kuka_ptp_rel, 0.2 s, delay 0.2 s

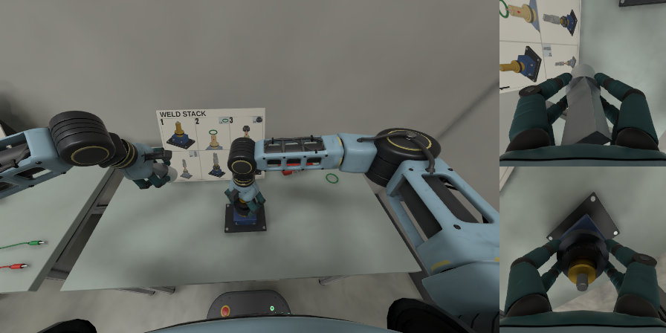R joints 86 19 -97 102 84 -82 -147, 402 0 111, 0 0 -100, -64 -77 0, 57, tips 20 -36 131, 19 37 131, -19 37 131, -19 -36 131. L joints 100 76 -93 133 76 -76 62, 452 241 233, 44 -6 -90, -90 -5 -43, 29, tips 19 23 131, 19 -22 131, -19 -22 131, -19 23 131. Torso joints 690. Base. Camera 133 -2 607, 65 -3 -76, -5 -100 0

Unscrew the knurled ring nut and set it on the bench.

R: PTP_REL {A1 2.63, A2 1.07, A3 3.21, A4 0.95, A5 3.27, A6 -3.37, A7 0.82}
R: GRIP(42.1)
L: PTP_REL {A1 0.00, A2 -0.05, A3 0.00, A4 -0.02, A5 0.00, A6 -0.02, A7 0.02}
L: GRIP(14.2)
L: SET_middle({middle_x 0.0, middle_y 0.0, middle_z 1.0})
